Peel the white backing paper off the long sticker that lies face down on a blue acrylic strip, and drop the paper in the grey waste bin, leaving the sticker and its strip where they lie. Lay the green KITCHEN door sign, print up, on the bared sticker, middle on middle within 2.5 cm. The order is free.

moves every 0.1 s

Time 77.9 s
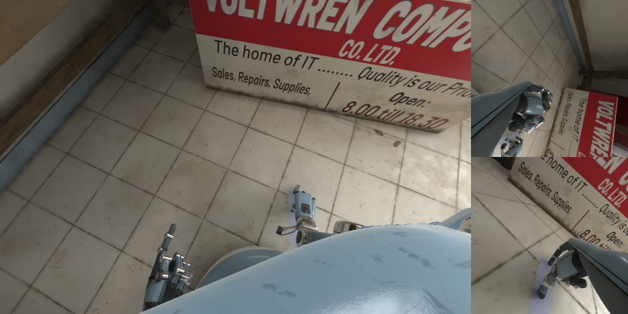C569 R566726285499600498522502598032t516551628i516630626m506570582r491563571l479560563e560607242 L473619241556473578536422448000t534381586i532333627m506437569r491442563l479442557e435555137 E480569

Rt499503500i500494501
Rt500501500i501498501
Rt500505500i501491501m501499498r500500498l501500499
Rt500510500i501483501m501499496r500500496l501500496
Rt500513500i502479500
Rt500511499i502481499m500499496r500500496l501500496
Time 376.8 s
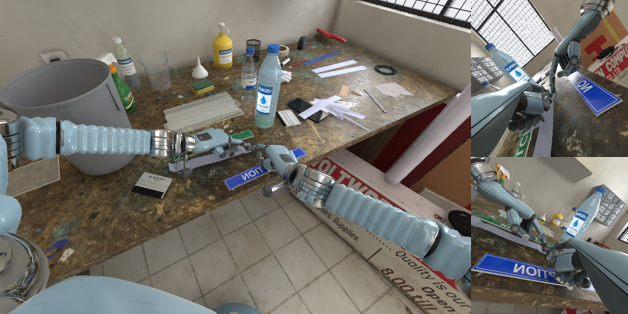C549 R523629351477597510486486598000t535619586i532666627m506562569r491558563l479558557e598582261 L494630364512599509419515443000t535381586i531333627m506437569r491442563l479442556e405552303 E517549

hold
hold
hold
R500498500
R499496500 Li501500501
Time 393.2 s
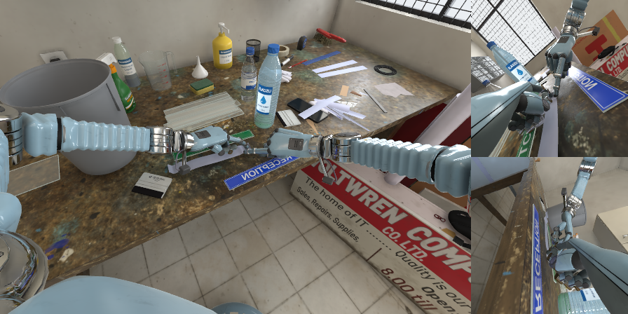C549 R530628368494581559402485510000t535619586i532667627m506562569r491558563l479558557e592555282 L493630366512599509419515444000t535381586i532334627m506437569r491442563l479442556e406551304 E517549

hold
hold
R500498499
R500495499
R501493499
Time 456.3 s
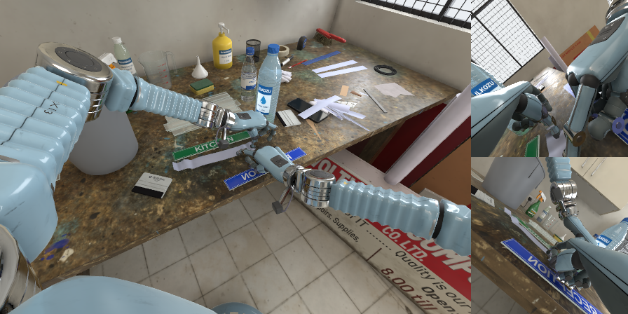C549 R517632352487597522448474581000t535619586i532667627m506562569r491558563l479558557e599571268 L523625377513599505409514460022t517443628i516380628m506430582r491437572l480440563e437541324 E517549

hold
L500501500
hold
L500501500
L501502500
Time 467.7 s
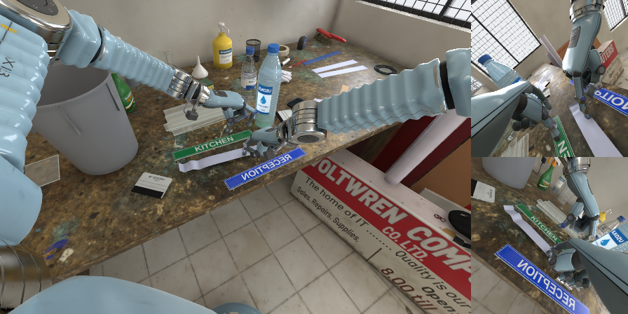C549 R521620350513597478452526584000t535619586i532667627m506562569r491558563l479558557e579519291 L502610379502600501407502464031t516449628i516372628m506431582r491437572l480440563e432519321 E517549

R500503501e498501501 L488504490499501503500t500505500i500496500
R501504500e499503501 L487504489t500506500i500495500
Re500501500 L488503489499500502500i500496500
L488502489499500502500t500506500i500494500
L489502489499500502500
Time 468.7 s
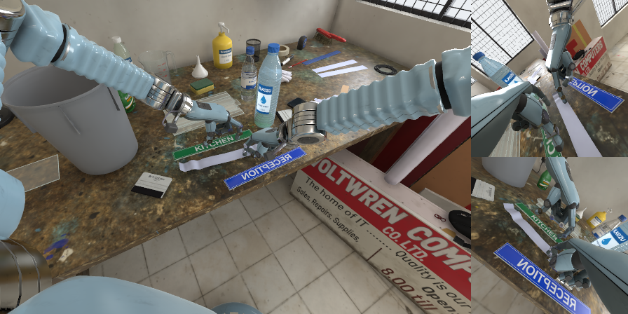C549 R521621350513597478452526584000t535619586i532667627m506562569r491558563l479558557e579519292 L490614367494600498407494464054t516465627i516357628m507431582r491437572l480440563e424514316 E517549

L492504486499501502500t500504502
L492505486t500504502i500494500
L493506486499500501500t500504499
L495507486499500501500t500506498i500496500
L496509487t500505498i500497500
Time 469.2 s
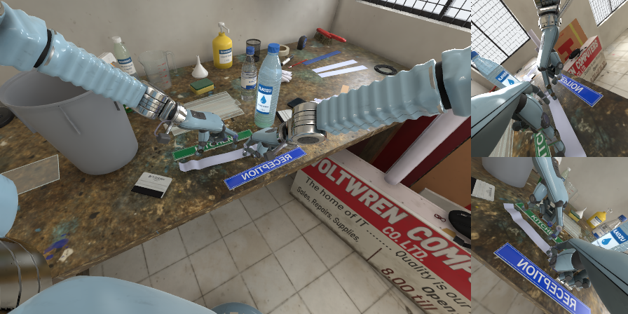C549 R521621350513597478452526584000t535619586i532667627m506562569r491558563l479558557e579519292 L486616360492600496407491465063t516470628i516350627m507431582r491437572l480440563e419514314 E517549

L497510488500500501500t500505499i500496500
L498511492t500506498i500496500
L499510496t500504499
L500508498
L501506499
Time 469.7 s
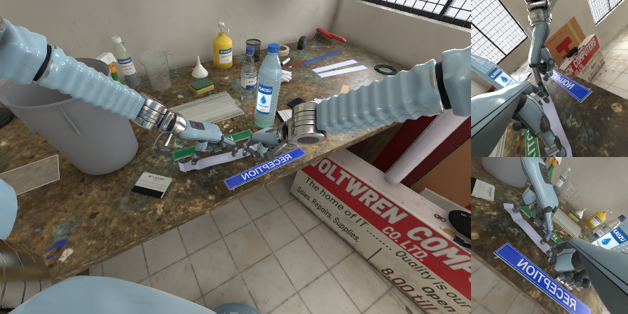C549 R521621350513597478452526584000t535619586i532667627m506562569r491558563l479558557e579519292 L484622356491600496407490465072t516477626i516345627m507431582r491437572l480440563e417518313 E517549

hold
hold
hold
L500501500
L500502500
L500503499
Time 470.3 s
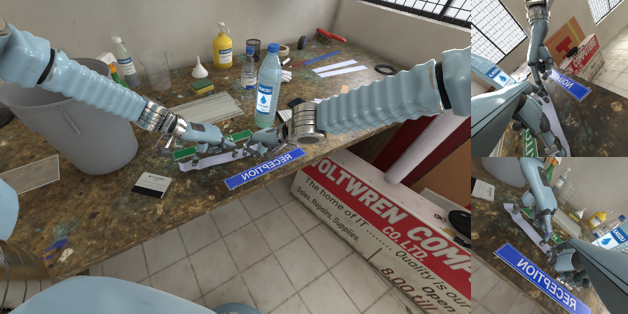C549 R521621350513597478452526584000t535619586i532667627m506562569r491558563l479558557e579519292 L485624356491600496407490465073t516477626i516345627m507431582r491437572l480440563e417519314 E517549

L500503499
L500502500
L500501500
hold
hold
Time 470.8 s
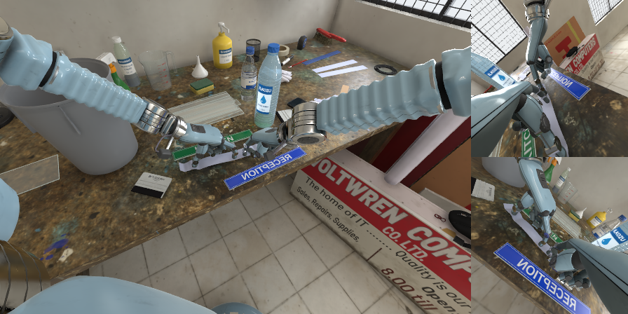C549 R521621350513597478452526584000t535619586i532667627m506562569r491558563l479558557e579519292 L485625356491600496407490465073t516477626i516345627m507431582r491437572l480440563e417520314 E517549

L500500500
hold
hold
hold
R500497500
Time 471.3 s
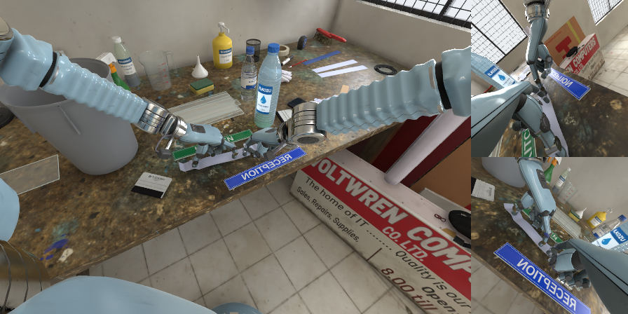C549 R521621350513597478452526584000t535619586i532667627m506562569r491558563l479558557e579519292 L485625356491600496407490465073t516477626i516345627m507431582r491437572l480440563e417520314 E517549

R501495500
R502494500
R502495500
R501495501
R501494501
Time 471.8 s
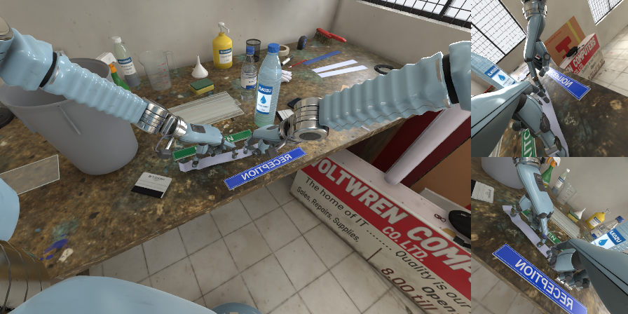C549 R522618351513597478452526584000t535619586i532667627m506562569r491558563l479558557e579517291 L485625356491600496407490465073t516477626i516345627m507431582r491437572l480440563e417520314 E517549

R503493500
R504493499
R504493499 L501500499
R504493499
R504493499
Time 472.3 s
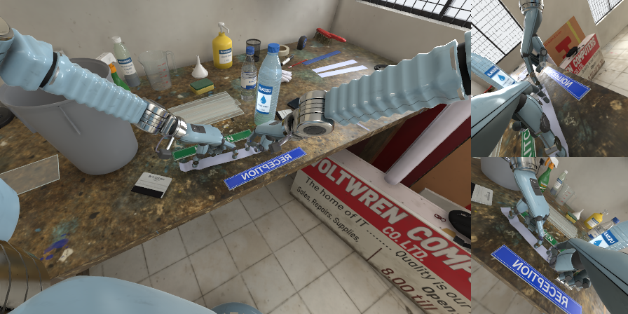C549 R524614351513597478452526584000t535619586i532667627m506562569r491558563l479558557e580513290 L485625356491600496407490465073t516477626i516345627m507431582r491437572l480440563e417521314 E517549

R504494499
hold
hold
R500499499
hold
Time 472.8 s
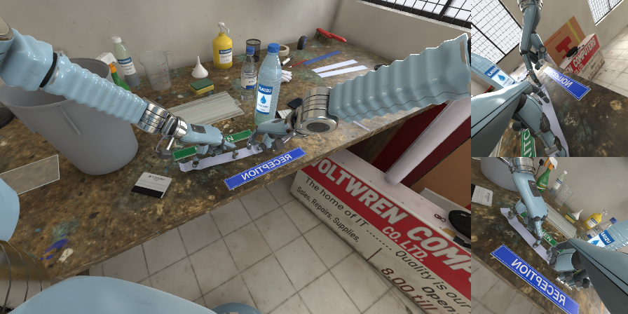C549 R525613350513597478452526584000t535619586i532667627m506562569r491558563l479558557e581512289 L485625356491600496407490465073t516477626i516345627m507431582r491437572l480440563e417521314 E517549

hold
hold
R500500500
hold
R501500500
R508501499501500500500 L500498500
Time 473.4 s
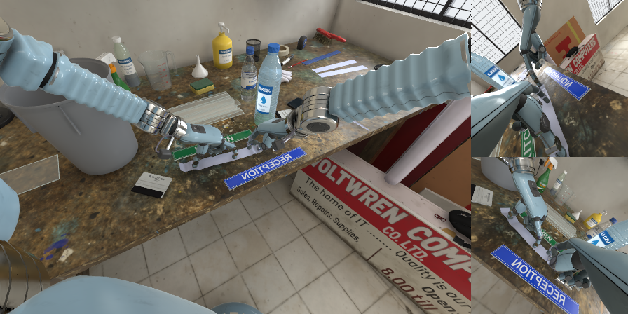C549 R525613350513597478452526584000t535619586i532667627m506562569r491558563l479558557e581512289 L485625356491600496407490465073t516477626i516345627m507431582r491437572l480440563e417521314 E517549

R516502498503500501500 L500496500
R521503498504500503500 L500495499
R522503498504500503500 L501495499
R520503498504500502500 L500496500
R519502498504500502500 L500496500
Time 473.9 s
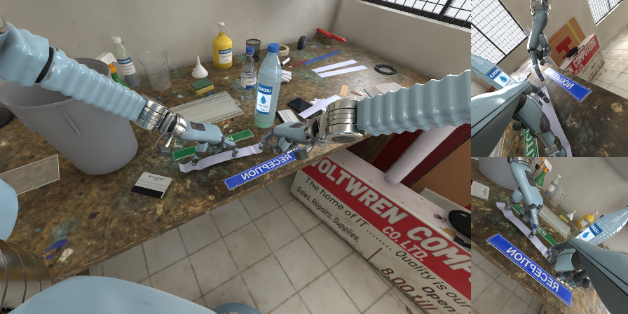C549 R536614350510598485451518585000t535619586i532667627m506562569r491558563l479558557e592516284 L485623356491600496407490465073t516477626i516345627m507431582r491437572l480440563e417519313 E517549

R520503499 L501495501
R521503500 L502494502
R520504501 L502494502
R519504501 L502495502
R520503500 L503495502
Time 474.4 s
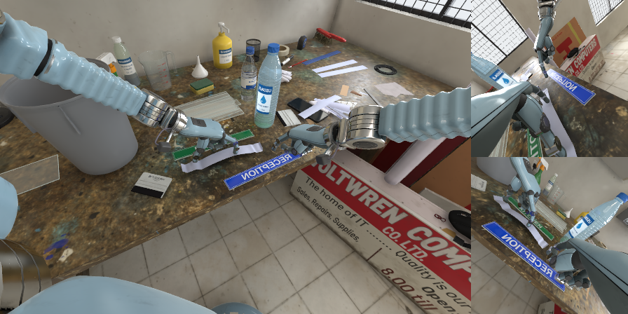C549 R547616350509599486451516586000t535619586i532667627m506562569r491558563l479558557e597517280 L486620357491600496407490465073t516477626i516345627m507431582r491437572l480440563e418516313 E517549

R520503501 L503494503
R513502501
L501499500
hold
hold
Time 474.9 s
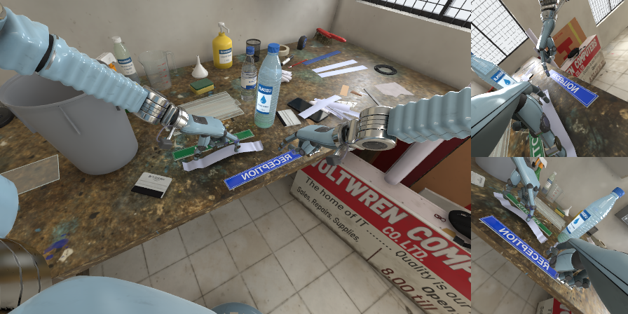C549 R551617350509599486451516586000t535619586i532667627m506562569r491558563l479558557e597515279 L487619358491600496407490465073t516477626i516345627m507431582r491437572l480440563e419515314 E517549

hold
hold
hold
hold
hold
hold
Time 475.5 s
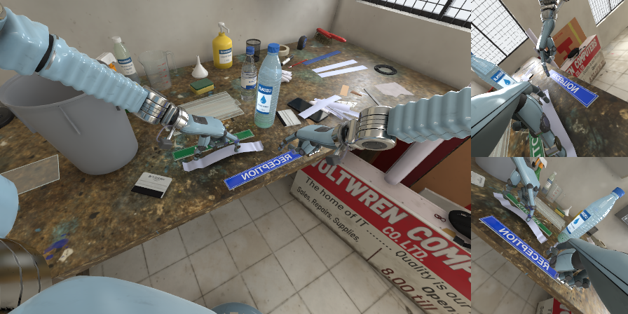C549 R551617351509599486451516586000t535619586i532667627m506562569r491558563l479558557e597515279 L487619358491600496407490465073t516477626i516345627m507431582r491437572l480440563e419515314 E517549

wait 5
L501501500t500499500i500502501
L502501501t500496501i500506502m500501498r500500498l500500498
L503502501t500497501i500502501m501500500r499500500l501500500
L503502501500500501500t500495501i500507502m501501497r500500497l501500498
L503501501t500498499i500502498m500500501r500500501l501500501
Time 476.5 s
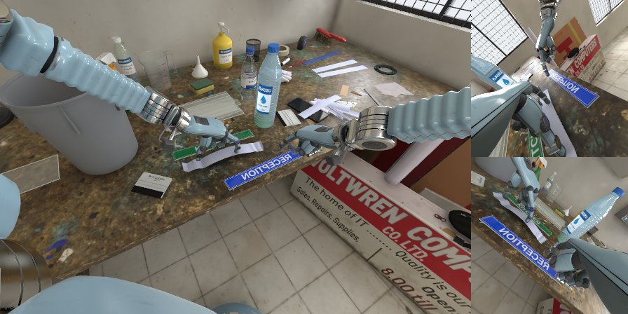C549 R551617351509599486451516586000t535619586i532667627m506562569r491558563l479558557e597515279 L487620358491599496407490465068t516474627i516349629m507431581r490437571l480440562e421516315 E517549

L503501501t500496500i500502498
L503502500t500498499i500501498
L503502500t500498502i500504500
L503501501t500495501i500505500
L502501501t500494502i500503501m500500499
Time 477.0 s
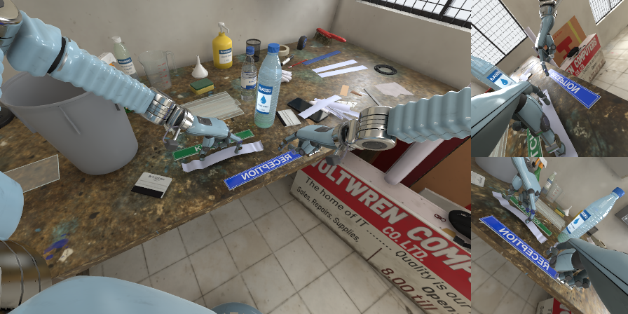C549 R551617351509599486451516586000t535619586i532667627m506562569r491558563l479558557e597515279 L489621359490599496407489465061t516470628i516355627m507431582r491437572l480440563e422516316 E517549

L502502500t500492501i500509502m500500497r500500497l500500497
L503502500499500500500t500498498i500505500m500499500r499500500l500499500
L503502501t500499497m500500501r500500501l500500501
L503501501t500493499i500502499
L503501501t500501500l501500500
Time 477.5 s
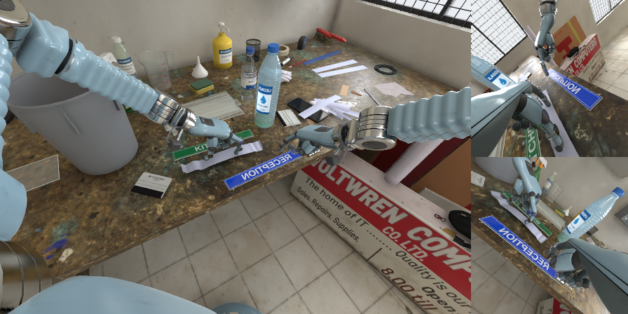C549 R551617351509599486451516586000t535619586i532667627m506562569r491558563l479558557e597515279 L491622359490599495407489465050t516463627i516362628m507431581r491437572l479440563e424517317 E517549

L502502501t500496501i501510501m500501497r500500497l501500497
L502502500500500501500t500496500i500505500m500500501r499500500l501500500
L503502500t500493500i500504500m500500501
L503502501t500501499r500500501
L503502501t500497501i500508500m500500497r500500498l501500498
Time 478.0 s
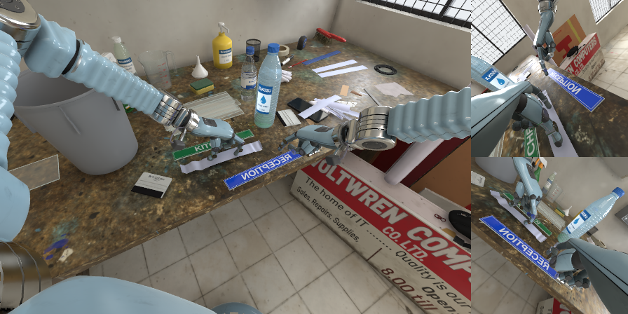C549 R551617351509599486451516586000t535619586i532667627m506562569r491558563l479558557e597515279 L492623360489599495407488465040t517457628i516369628m507431581r490437572l479440563e425518318 E517549

L502501500t500495500i500504499m501500500r500499500l501500500
L502500500t500489500i500504499m500500501r500500501
L503500501t499498500i500503500m500501500r499500500l501500500
L503500501t499494501i500511500m500501496r500500496l500500497
L503500500t499495500i500503500m500501500r500499500l500499500
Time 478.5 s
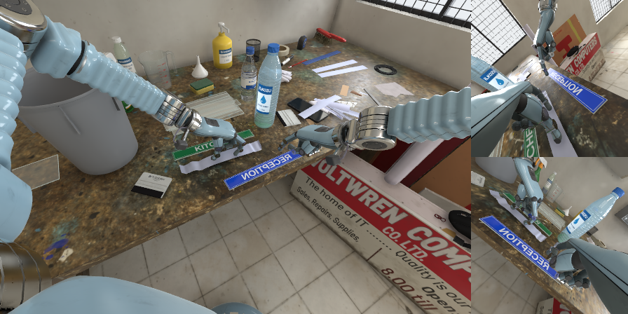C549 R551617351509599486451516586000t535619586i532667627m506562569r491558563l479558557e597515280 L493623361489599495407488465031t517451628i516377627m507431581r490437571l480440562e427518319 E517549

L503500500t500490499i500502500m500500501r500500501l501500501
L503500501500500501500t499499500i500504500m500501500r500500501l501500501
L502500501t500498499i500503500m500501500r500500501l501500501
L502499501t499496499
L503499500t500490499i500502500
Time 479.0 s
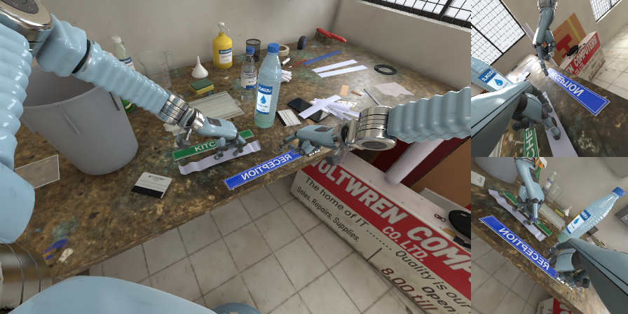C549 R551617351509599486451516586000t535619586i532667627m506562569r491558563l479558557e597515279 L495623361488599495407487465021t517444628i516384627m507431581r491437572l480439563e428518319 E517549

L503500500t499498500i500506500m500500499r500500499l500500499
L503500501t499496499i500504500m501500500r499500500l501500500
L503500501t499496499
L503500501i500503500l501500500
L503499501t499495499m500501500
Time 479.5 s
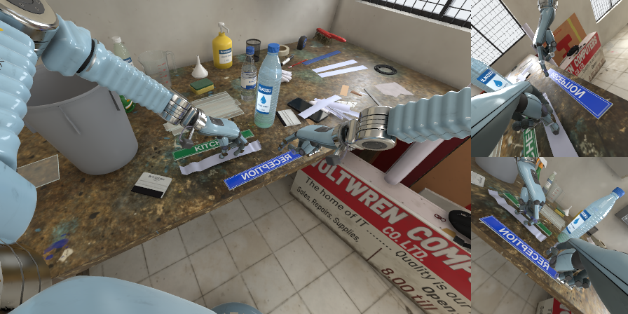C549 R551617351509599486451516586000t535619586i532667627m506562569r491558563l479558557e597515279 L496624362488599495407487465011t518437627i516389627m507430581r490437572l480439563e430518320 E517549

Lt499495499i500505500
L502500501t499495501
L503500501500500501500t499495500i500504500
Lt499495499
L502499500t498497500r500500499
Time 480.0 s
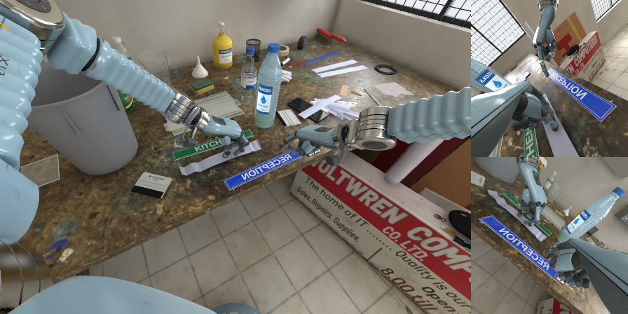C549 R551617350509599486451516586000t535619586i532667627m506562569r491558563l479558557e597515279 L498623362487599495407486465002t518430627i517394627m507430581r490437572l479439563e432518320 E517549

Lt499499501i500501500r501500500
Lt499497501i500501500
Lt499498499i501505499m500500497r500500498l501500498
Lt498496499i501508498m500501496r500501496l501500496
Lt498503499i499500500m500499500r499500500l500500501
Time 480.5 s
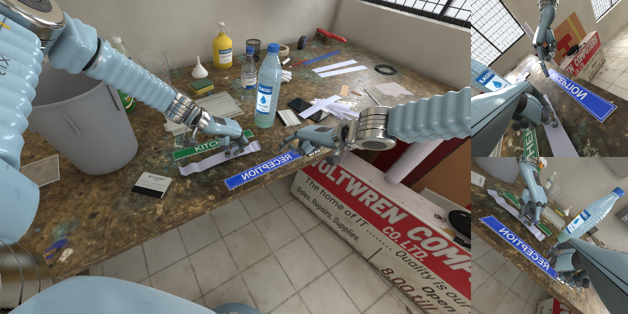C549 R551617351509599486451516586000t535619586i532667627m506562569r491558563l479558557e597515279 L498623362487599495407486465000t519424627i517398627m506432581r491437570l480439561e432518321 E517549

L500499499i499497501l500500502
L501496500500500499500
L501494501501500498500r500500501
L501493501501500497500t499500500
L501494500
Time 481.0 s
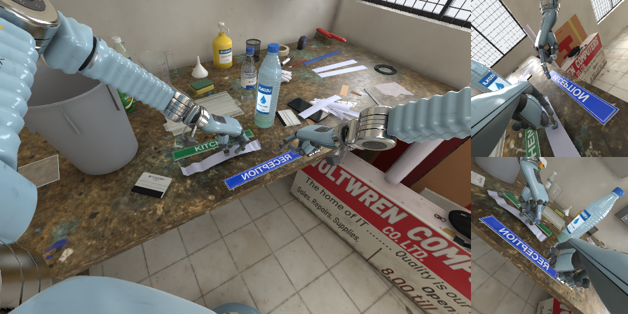C549 R551617351509599486451516586000t535619586i532667627m506562569r491558563l479558557e597515279 L498621363490599496407489465000t517428626i517394628m507431581r490437572l479439562e430518320 E517549

Lt499500500
hold
hold
hold
hold
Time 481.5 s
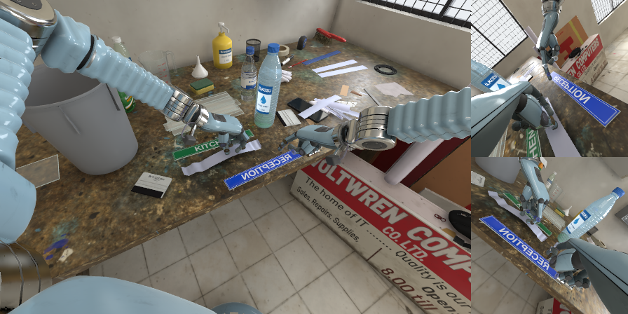C549 R551617351509599486451516586000t535619586i532667627m506562569r491558563l479558557e597515279 L499621363490599496407490465000t517428626i517394628m507431581r490437572l479439562e430517320 E517549

hold
hold
hold
hold
hold
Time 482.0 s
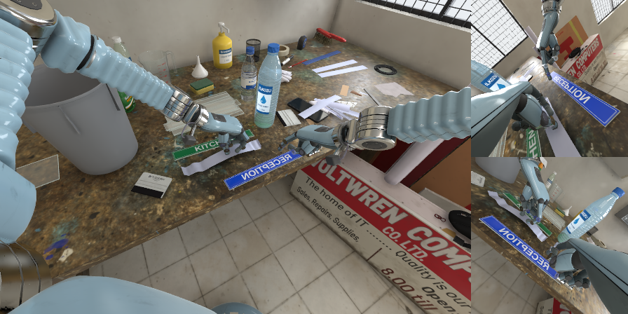C549 R551617351509599486451516586000t535619586i532667627m506562569r491558563l479558557e597515279 L499621363490599496407490465000t517428626i517394628m507431581r490437572l479439562e430517320 E517549

hold
hold
hold
L500496500
L500493500
L500491500
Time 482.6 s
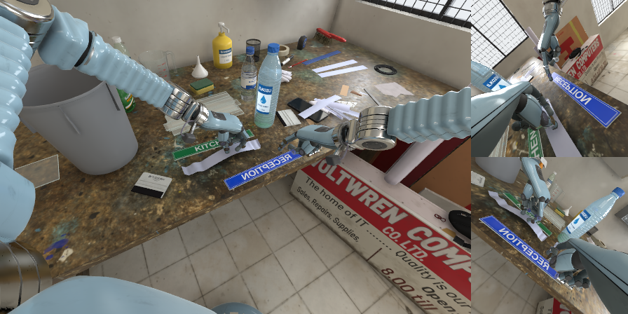C549 R551617351509599486451516586000t535619586i532667627m506562569r491558563l479558557e597515279 L499619363491599496407490465000t517428626i517394628m507431581r490437572l479439562e430516319 E517549

L501491500
L501491500
L501493500
L500495500
hold
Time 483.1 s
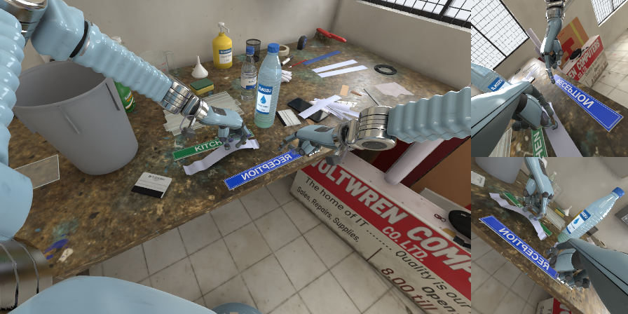C549 R551617351509599486451516586000t535619586i532667627m506562569r491558563l479558557e597515279 L499615363491599496407490465000t517428626i517394628m507431581r490437572l479439562e430513319 E517549

hold
hold
hold
hold
hold
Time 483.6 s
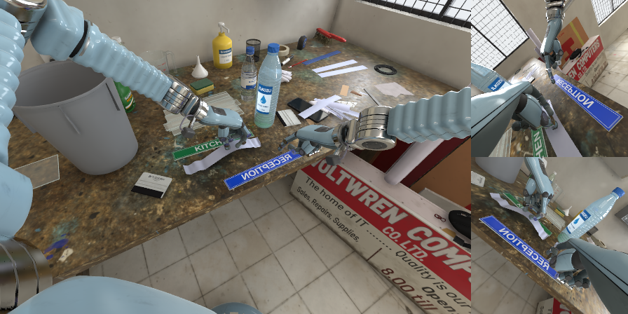C549 R551617351509599486451516586000t535619586i532667627m506562569r491558563l479558557e597515279 L499615363491599496407490465000t517428626i517394628m507431581r490437572l479439562e430513319 E517549

hold
L501496500
L501493500
L501491500
L500491500
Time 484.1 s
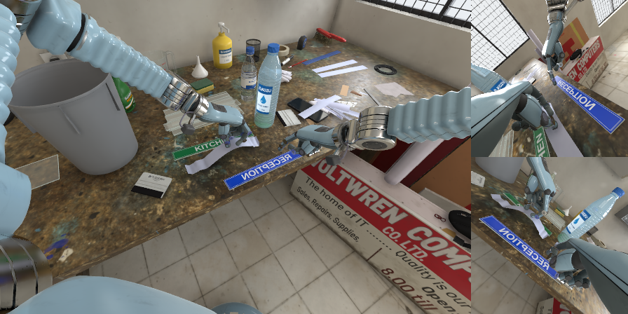C549 R551617351509599486451516586000t535619586i532667627m506562569r491558563l479558557e597515279 L499612363491599496407490465000t517428626i517394628m507431581r490437572l479439562e431510318 E517549

L500491500
L500492500
L500495499
hold
hold
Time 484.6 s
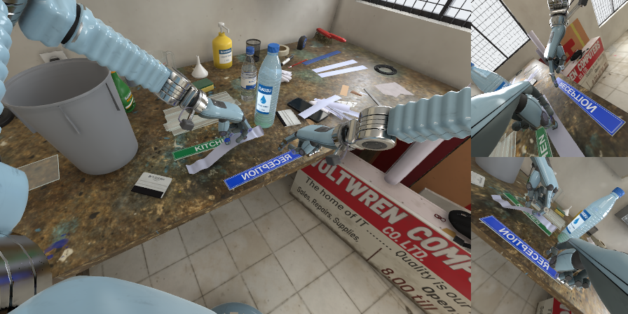C549 R551617351509599486451516586000t535619586i532667627m506562569r491558563l479558557e597515279 L499610363491599496407490465000t517428626i517394628m507431581r490437572l479439562e431508317 E517549

L500500500
hold
hold
hold
hold
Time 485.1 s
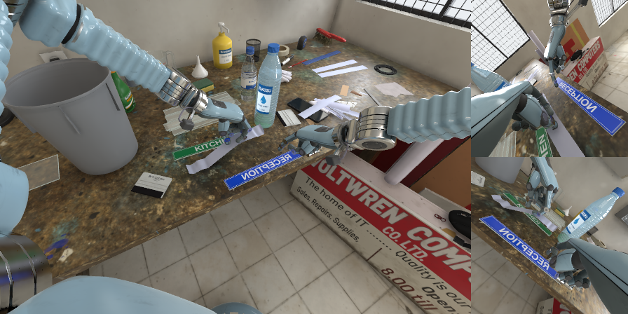C549 R551617351509599486451516586000t535619586i532667627m506562569r491558563l479558557e597515279 L499610363491599496407490465000t517428626i517394628m507431581r490437572l479439562e431508317 E517549

L501505500
L501509500
L501511500500500501500
L501511500
L501511500
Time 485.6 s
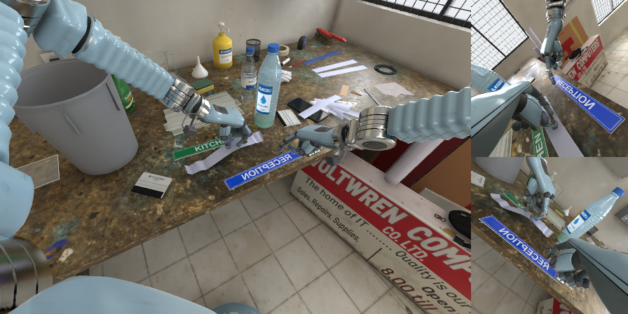C549 R551617351509599486451516586000t535619586i532667627m506562569r491558563l479558557e597515279 L500614363490599496407489465000t517428626i517394628m507431581r490437572l479439562e432511319 E517549

L501510500
L501510501500500501500
L503508501499500502500
L503508501
L503507501500500501500
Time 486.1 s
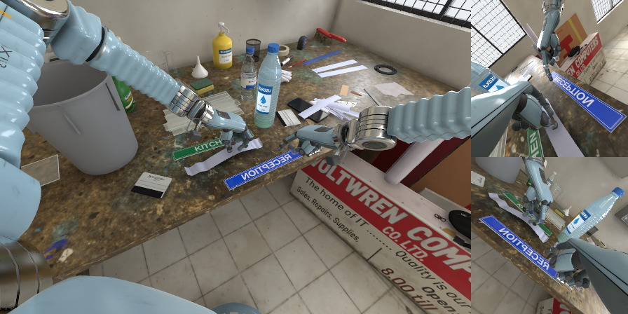C549 R551617351509599486451516586000t535619586i532667627m506562569r491558563l479558557e597515279 L501619364488599495407487465000t517428626i517394628m507431581r490437572l479439562e435515321 E517549

L503508501500500501500
L503507502500500502500
L503506501
L503504501
L502503501
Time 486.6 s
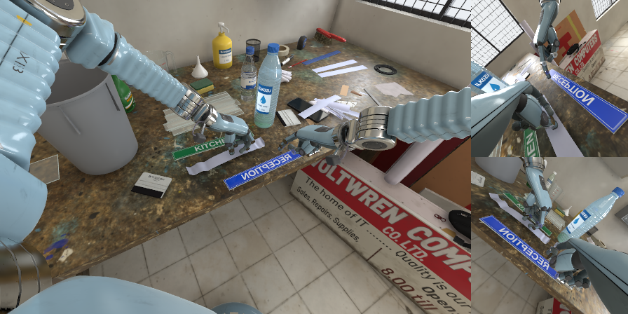C549 R551617351509599486451516586000t535619586i532667627m506562569r491558563l479558557e597515279 L502623365485599494407484465000t517428626i517394628m507431581r490437572l479439562e438517322 E517549

L503502501499500501500
L503502501
L503502501
L501502501
hold
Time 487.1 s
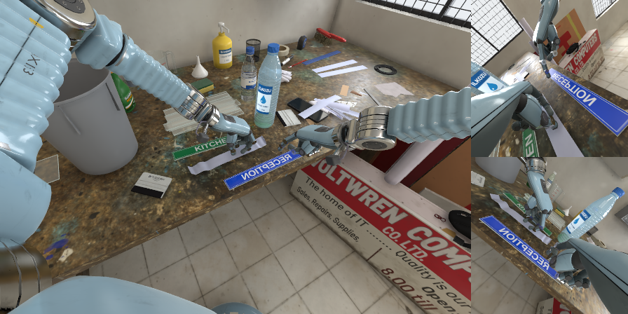C549 R551617351509599486451516586000t535619586i532667627m506562569r491558563l479558557e597515279 L504624365485599493408483466000t517428626i517394628m507431581r490437572l479439562e441518323 E517549

hold
hold
hold
hold
hold
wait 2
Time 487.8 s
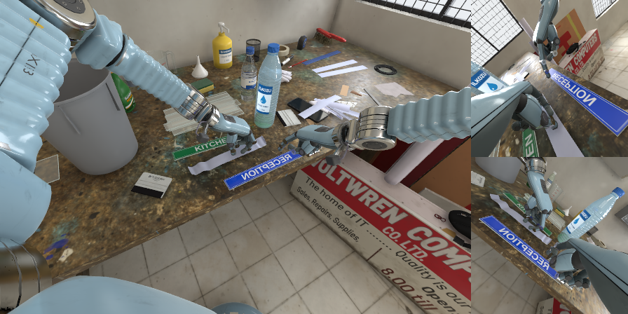C549 R551617351509599486451516586000t535619586i532667627m506562569r491558563l479558557e597515279 L504625365485599494408483466000t517428626i517394628m507431581r490437572l479439562e441518323 E517549

R498501498501500501500
R490504493503499503500
R484507488507498504500
R482507486509498505500
R481506487510499506500
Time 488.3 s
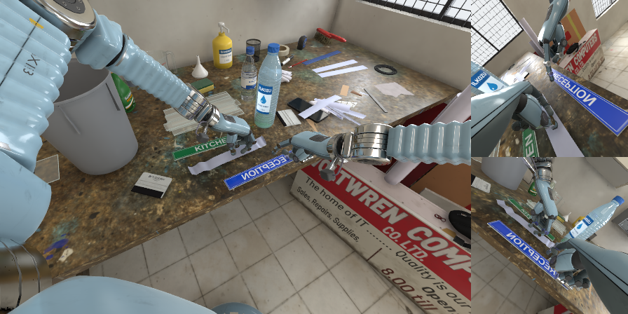C549 R545620347504600495449506586000t535619586i532667627m506562569r491558563l479558557e607531272 L504625365485599494408483466000t517428626i517394628m507431581r490437572l479439562e440518323 E517549

R479506486510498506500
R478507485509498506500
R476507484509498506500
R475507484509498506500
R474507484507499505500
